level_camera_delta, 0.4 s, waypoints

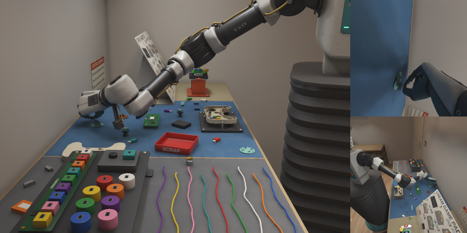R -284 352 1087, -15 58 80, -98 0 -18, 2, tips 15 35 125, 16 60 126, 7 44 71, -10 40 63, -21 39 57. Base. Camera 372, 0 31 95, 100 0 0

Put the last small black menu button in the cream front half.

R500482498500500500498t501505499i501495499m500500500r500500500l500500500 B500500500
